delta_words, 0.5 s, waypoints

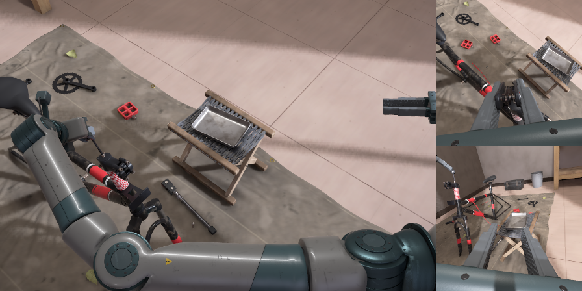R 534 1010 877, -94 26 23, 31 33 89, 45. L -350 905 687, 8 78 62, 95 -25 19, 28. Camera 1596, 1 81 58, 100 -1 0

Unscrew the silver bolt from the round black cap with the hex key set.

R left 1 tipaway 0 L right 7 up 1 tipnear 10 ccw 35 tipleft 7 close 28
